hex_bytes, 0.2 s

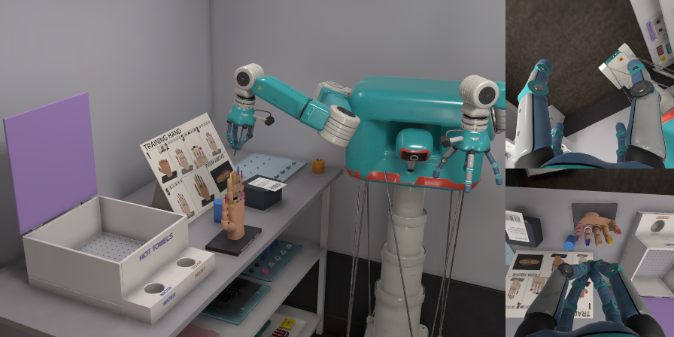R -46 613 1784, -17 98 7, -92 -13 -36, 1, tips 0 -7 123, 8 0 123, 0 7 123, -8 0 123. L 523 574 1433, 0 100 0, -96 0 29, 126, tips 0 73 123, 73 0 123, 0 -73 123, -73 0 123. Base. Camera 921, 0 36 93, 100 0 0

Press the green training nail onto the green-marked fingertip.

8F48288A18017F37FFFF5800800800800800800800800800800800800800800800800800800000800800800800800800800800800800800800800800800
